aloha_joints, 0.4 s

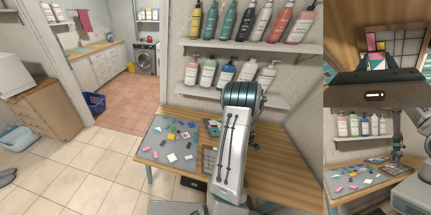R joints 11 41 -28 116 36 32 39, 437 -249 40, 1 0 -100, -97 23 -1, 49. Torso joints 486. Base. Camera 9 154 750, 78 4 -62, 5 -100 0
[0.185, 0.707, -0.496, 2.028, 0.630, 0.552, 0.672, 0.45, 0.486, 0.000, 0.000, 0.000]

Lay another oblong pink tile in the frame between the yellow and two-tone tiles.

[0.199, 0.725, -0.478, 2.026, 0.644, 0.533, 0.659, 0.42, 0.486, 0.000, 0.000, 0.000]
